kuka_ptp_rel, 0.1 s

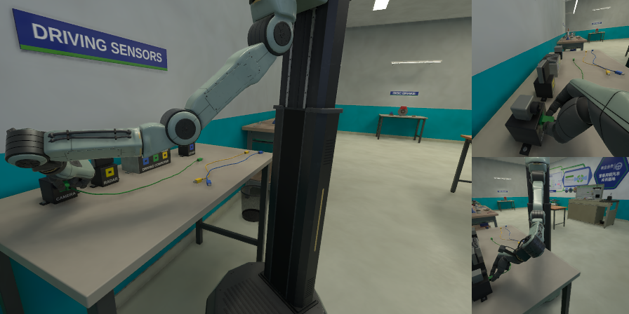R joints 2 42 48 -50 -106 157, 687 -227 62, 29 -57 -76, -89 -45 -1, 2, tips 18 42 148, 22 72 150, 8 54 75, -14 52 67. Torso joints 637. Base. Camera 600 628 351, -52 -81 -26, -85 53 3

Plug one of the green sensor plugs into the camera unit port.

PTP_REL {A1 0.01, A2 -0.03, A3 0.08, A4 -0.01, A5 -0.02, A6 -0.04}
GRIP(4.2)
SET_thumb({thumb_x 0.9, thumb_y -1.6, thumb_z 0.1})
SET_index({index_x 0.7, index_y 1.4, index_z 0.1})
